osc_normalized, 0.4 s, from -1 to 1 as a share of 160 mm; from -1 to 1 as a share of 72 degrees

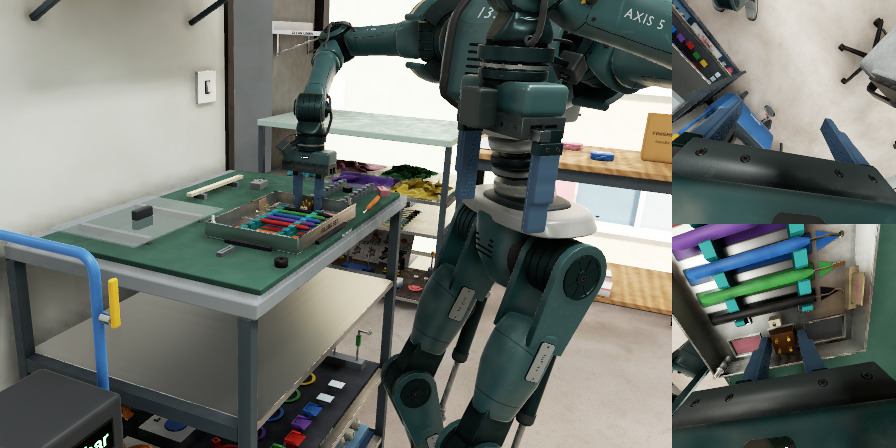R 314 -283 874, 1 1 -100, 72 -69 0, 37. L 360 478 1089, 0 0 -100, 0 100 0, 110. Base. Camera 725 993 1251, -34 -89 -30, -94 34 4

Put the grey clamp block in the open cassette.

[0.004, -0.010, 0.162, 0.000, 0.000, -0.007, 0.33, 0.000, 0.000, 0.000, 0.000, 0.000, 0.000, -1.00, 0.000, 0.000, 0.000]
